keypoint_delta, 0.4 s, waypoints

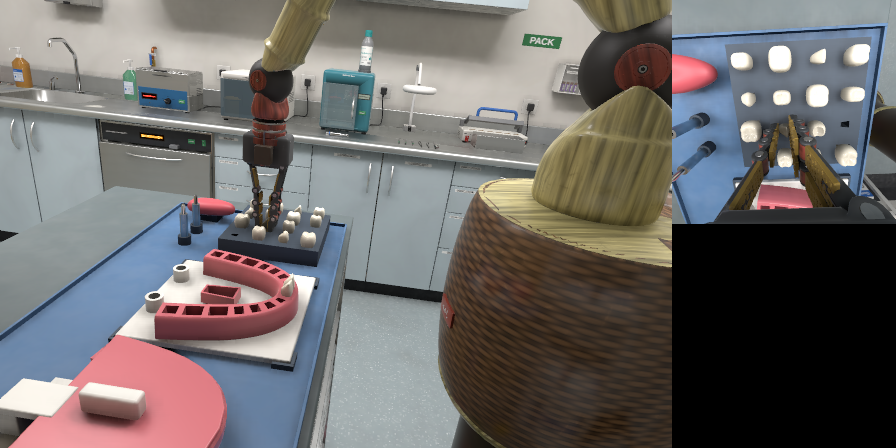R -115 342 827, 0 100 0, 99 0 -11, 16. Base. Camera 404, 4 38 92, 100 -10 0

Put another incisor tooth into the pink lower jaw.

R502443490516501498485501500 B500500500
